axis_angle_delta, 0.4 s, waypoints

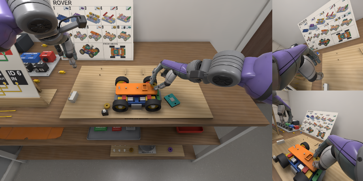R 501 -69 911, -4 52 -85, 92 35 17, 13, tips 15 30 124, 23 54 125, 6 62 126, -11 43 55. L 553 228 975, 0 0 -100, -91 -41 0, 31, tips 15 -24 124, 24 -69 125, 6 -70 125, -10 -40 66. Base. Head 0 50. Camera 179 0 1254, 64 0 -77, 0 -100 0

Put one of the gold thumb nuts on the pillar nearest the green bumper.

right position: 0.0 0.0 -0.4; rotation: -0.78 0.56 -0.30 0.1; gripper: 1.6; thumb: 0.0 -0.2 0.0; index: 0.0 0.1 0.0; middle: 0.0 0.2 0.0; ring: 0.0 0.0 0.0
left position: 0.0 0.0 0.0; thumb: 0.0 0.0 0.0; index: 0.0 0.0 0.0; middle: 0.0 0.1 0.0; ring: 0.1 0.0 0.0
base: 0.0 0.0 0.0
